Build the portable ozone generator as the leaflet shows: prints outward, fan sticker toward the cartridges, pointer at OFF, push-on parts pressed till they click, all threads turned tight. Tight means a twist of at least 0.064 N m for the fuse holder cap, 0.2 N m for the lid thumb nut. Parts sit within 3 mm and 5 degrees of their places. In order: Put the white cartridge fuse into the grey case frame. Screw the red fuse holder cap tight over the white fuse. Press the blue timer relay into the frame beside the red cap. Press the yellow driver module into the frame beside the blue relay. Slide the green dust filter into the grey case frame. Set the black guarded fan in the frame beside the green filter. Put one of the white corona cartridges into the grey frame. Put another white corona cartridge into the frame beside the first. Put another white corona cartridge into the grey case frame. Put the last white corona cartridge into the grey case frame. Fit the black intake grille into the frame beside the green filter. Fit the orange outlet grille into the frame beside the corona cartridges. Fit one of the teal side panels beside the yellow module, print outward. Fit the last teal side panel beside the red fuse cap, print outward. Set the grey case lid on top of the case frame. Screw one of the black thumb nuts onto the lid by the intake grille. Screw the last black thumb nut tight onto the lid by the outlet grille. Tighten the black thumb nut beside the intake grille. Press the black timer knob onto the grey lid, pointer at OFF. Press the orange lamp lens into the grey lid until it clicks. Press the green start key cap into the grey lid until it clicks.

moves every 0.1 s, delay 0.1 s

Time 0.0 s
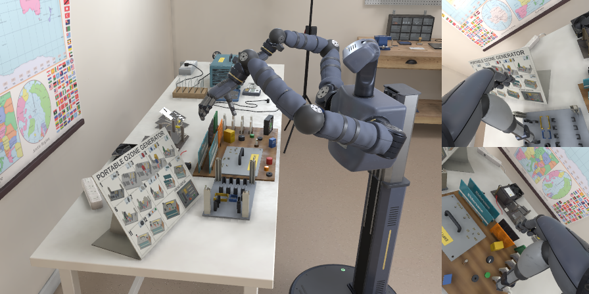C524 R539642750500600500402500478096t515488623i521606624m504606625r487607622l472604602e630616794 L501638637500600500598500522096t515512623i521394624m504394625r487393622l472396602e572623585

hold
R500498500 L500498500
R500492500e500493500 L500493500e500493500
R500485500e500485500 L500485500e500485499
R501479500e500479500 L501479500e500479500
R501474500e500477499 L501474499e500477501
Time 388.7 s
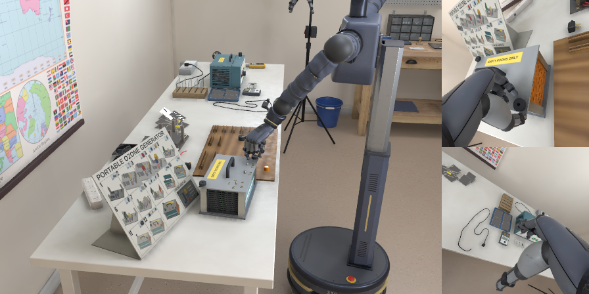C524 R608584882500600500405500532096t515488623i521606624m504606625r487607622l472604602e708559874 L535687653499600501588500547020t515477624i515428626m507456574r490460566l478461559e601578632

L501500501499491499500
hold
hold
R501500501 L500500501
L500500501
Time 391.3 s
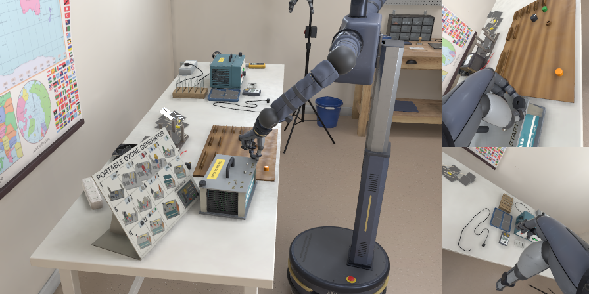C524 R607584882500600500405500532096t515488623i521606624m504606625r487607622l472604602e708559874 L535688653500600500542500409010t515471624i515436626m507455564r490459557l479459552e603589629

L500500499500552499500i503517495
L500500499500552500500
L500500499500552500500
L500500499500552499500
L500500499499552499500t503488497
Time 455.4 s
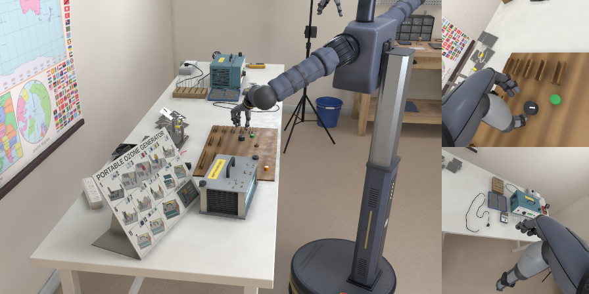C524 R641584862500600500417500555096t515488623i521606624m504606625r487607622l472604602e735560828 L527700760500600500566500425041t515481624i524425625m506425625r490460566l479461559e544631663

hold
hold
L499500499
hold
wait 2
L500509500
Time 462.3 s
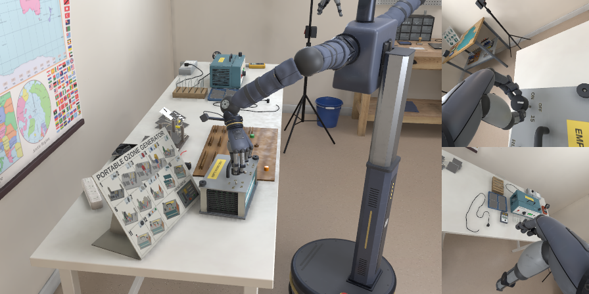C524 R641584862500600500417500555096t515488623i521606624m504606625r487607622l472604602e735560828 L516678604501600497468504595025t515473624i524433626m506433625r490457556l478458551e574585617

L501512500
L501503501
hold
hold
L500500501
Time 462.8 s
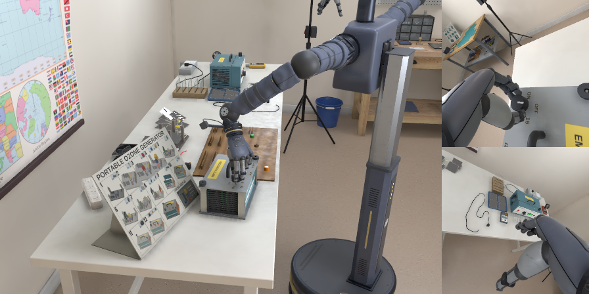C524 R641584862500600500417500555096t515488623i521606624m504606625r487607622l472604602e735560828 L517683604501600497467503594025t515473624i524433626m506433625r490457556l478458551e572588618

L500501502500500501500
L501501502
L501501501500500501500
L501500501
hold
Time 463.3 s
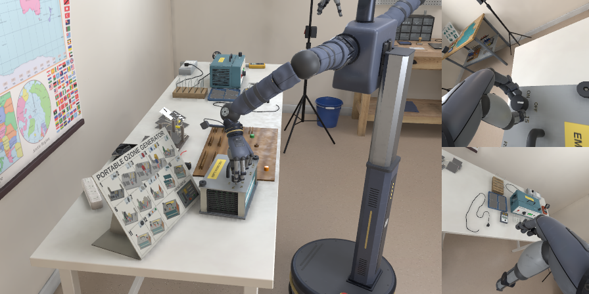C524 R641584862500600500417500555096t515488623i521606624m504606625r487607622l472604602e735560828 L517683604500600497467503594025t515473624i524433626m506433625r490457556l478458551e572588618

hold
hold
L500503500
L500505499501500500500
L500506499
L500506500
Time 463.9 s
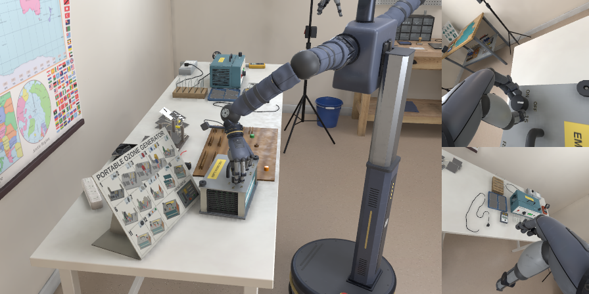C524 R641584862500600500417500555096t515488623i521606624m504606625r487607622l472604602e735560828 L517684604500600498467502594025t515473624i524433626m506433625r490457556l478458551e572588618

L500506500
L500505500
hold
Lt502489497
hold
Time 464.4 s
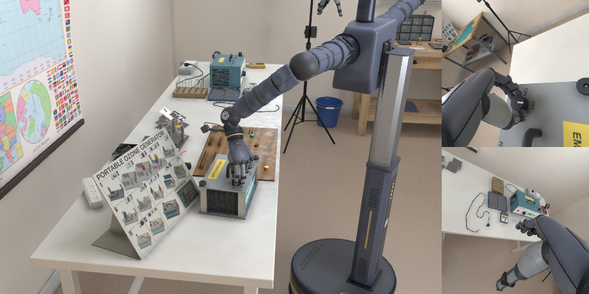C524 R641584862500600500417500555096t515488623i521606624m504606625r487607622l472604602e735560828 L517687604500600498467502594025t515473624i524433626m506433625r490457556l478458551e571590619

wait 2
Lt501492499i499505499m500504499
Lt500497500i500502500m500501500
Lt500501500i500499500m500499500
Lt500502500i500498500m500498500
L500501500t500503500i500497500m500497500
Lt500504500i500496500m500496500
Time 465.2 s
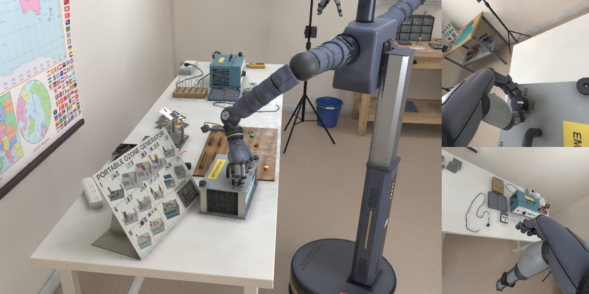C524 R641584862500600500417500555096t515488623i521606624m504606625r487607622l472604602e735560828 L517687604500600498467502594028t515475624i524432626m506432626r490457556l478458551e571590619

Lt500506500i500494500m500494500r500502504l500501504
Lt500504500r500501504l500501503
Lr500502507l501502506
Lt500501500l500501503
L500499500r500500504
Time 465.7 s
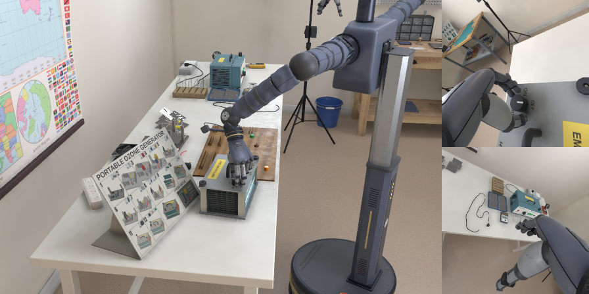C524 R641584862500600500417500555096t515488623i521606624m504606625r487607622l472604602e735560828 L517687604500600498467502594040t515481625i524425626m506426626r490459560l478460554e571590619

L500494500r500500502l500500502
L500489499r500500502
L501488497
L502490494r500500502l501500502
L504494488501500500500
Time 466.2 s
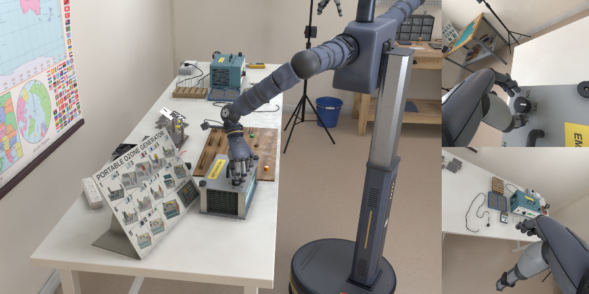C524 R641584862500600500417500555096t515488623i521606624m504606625r487607622l472604602e735560828 L517683604500600498467502594041t515481625i524425626m506425626r490459565l478461558e572588618

L504499484502500500500
L503503487
L502505492501500500500r500501500
L501507497
L501509499
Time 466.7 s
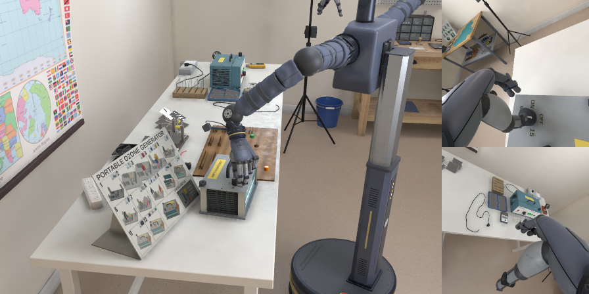C524 R641584862500600500417500555096t515488623i521606624m504606625r487607622l472604602e735560828 L519683598500600500467500594042t515482624i524425626m506425626r490459566l479461559e574585617

L500513500
L500515500t500498500
hold
hold
L499508499
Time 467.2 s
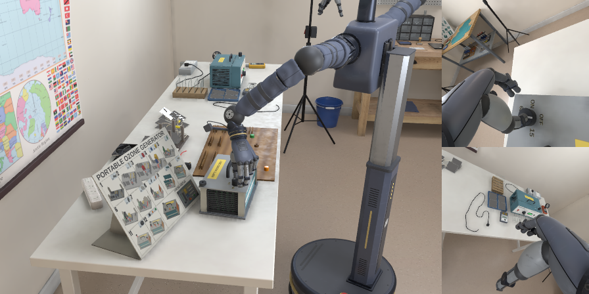C524 R642585863500600500417500555096t515488623i521606624m504606625r487607622l472604602e735560828 L519683598498600501467498594042t515482624i524425626m506425626r490460566l479461559e573586617

L499502500t500498501
L497498504
L496495508
L496496514
L497499516t500501500
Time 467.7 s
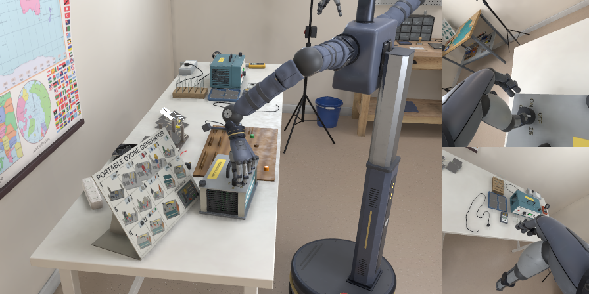C524 R641584861500600500417500555096t515488623i521606624m504606625r487607622l472604602e735560828 L518683599500600501467499594040t515480625i524425626m506425626r490460566l479461559e574585617

L497505511
L498509504
L499512500
L500511499
L500507500
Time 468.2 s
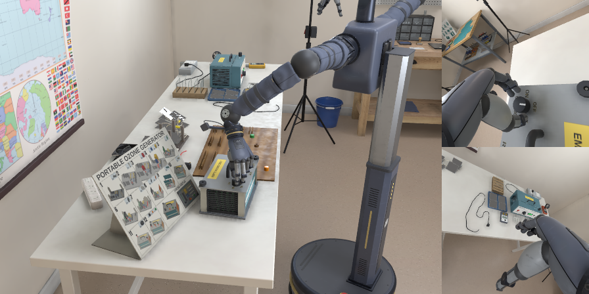C524 R641584862500600500417500555096t515488623i521606624m504606625r487607622l472604602e735560828 L517685604500600500467500594041t515481625i524425626m506425626r490460566l479461559e571588618

hold
R501500501
hold
Lt500494500i500506500m500505500
L500500499i500507500m500506500
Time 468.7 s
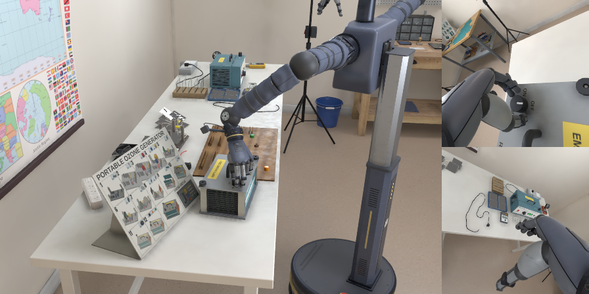C524 R641584862500600500417500555096t515488623i521606624m504606625r487607622l472604602e735560828 L517687604500600500467500594041t515481625i524425626m506425626r490460566l479461559e571589619

Lt500494500i500507500
Lt500494500i500507500m500506500
Lt500499500i500507500m500506500
Lt500500499i500507499m500506499
Lt500494499i499503499m500502499
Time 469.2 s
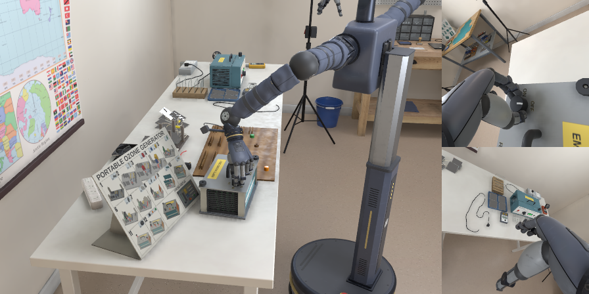C524 R641584862500600500417500555096t515488623i521606624m504606625r487607622l472604602e735560828 L517687604500600500467500594027t515476625i524434626m506433626r490460566l479461559e571589619

Lt501488497i499504498m500502498r500499498l500500499
Lt501483496i499505498m500503498r500500497l500500497
Lm500505498
Li499507498r500500497
Lr500500497l501499498
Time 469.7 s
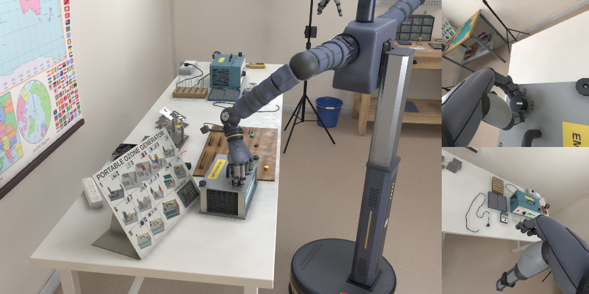C524 R641584862500600500417500555096t515488623i521606624m504606625r487607622l472604602e735560828 L517687604500600500467500594025t515474624i524435626m507433625r490460564l479461557e571589619

L500498499l501499498
L500497499m499506498r500500497l501499498
L500496499t501486497l500500498
hold
Lr500499497l500500498
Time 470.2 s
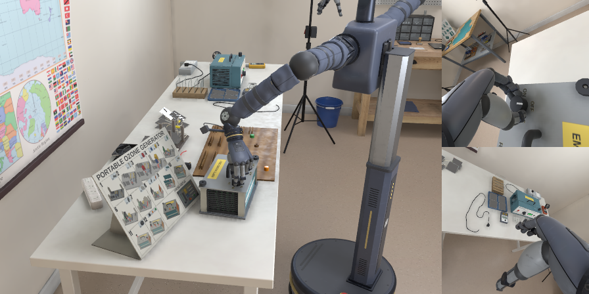C524 R641584862500600500417500555096t515488623i521606624m504606625r487607622l472604602e735560828 L516687604500600500467500594025t515475624i524435626m506433625r490460560l479460554e571589618

L501497500
hold
Lt501489498i499505499m500504499l500499499
Lt500496500i500502500m500501500r500500501l500499500
Lt500501500i500499500m500499500l500500501
Lt500502500i500498500m500498500
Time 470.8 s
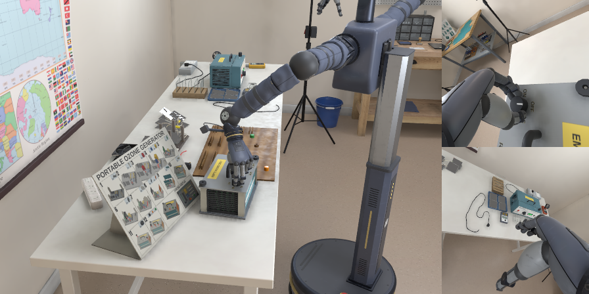C524 R641584862500600500417500555096t515488623i521606624m504606625r487607622l472604602e735560828 L516687604500600500467500594026t514475625i524435626m506434626r490459557l478459552e571589618

Lt500503500i500496500m500496500
Lt500504500i500495500m500495500
Lt500505499i500492500m500494500r500500502l500501502
Lt501503499l500501504
Lm500497500r500501506
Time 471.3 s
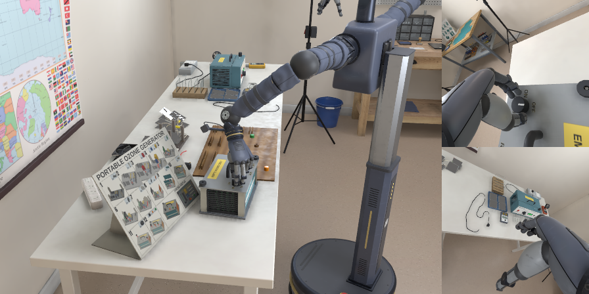C524 R641584862500600500417500555096t515488623i521606624m504606625r487607622l472604602e735560828 L517686604500600500467500594036t514480625i524430626m506428625r490459559l478460553e571589618

Ll500500503
L500498500r500500504
L500491500r500500502l500500502
L501483501e507494496
L504474507500499500500r499500501e512490494
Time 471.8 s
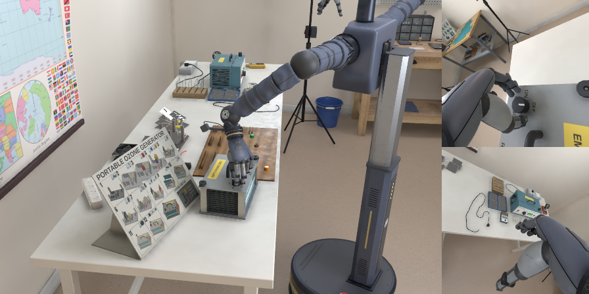C524 R641584862500600500417500555096t515488623i521606624m504606625r487607622l472604602e735560828 L517685604500600500467500594041t515482624i524426626m506425626r491460565l478460558e572588618

L507468515500498500500l501501501
L513476529500496500500
L518487541500495500500
L520496547500495499500
L520500548500494499500
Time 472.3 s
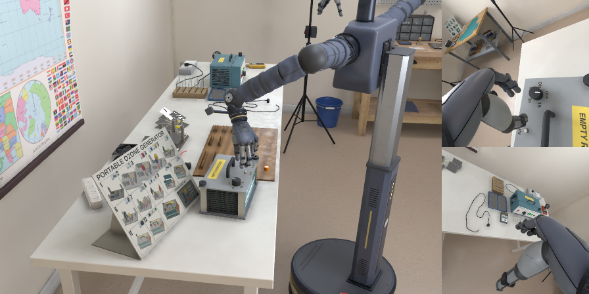C524 R641584862500600500417500555096t515488623i521606624m504606625r487607622l472604602e735559828 L522672615499600500463500593041t515482624i524426626m506425626r490460566l479461559e577583616

L521504548501493500500
L521506548501493500500
L522508548500493499500
L521509547500493499500
L520511547501493499500
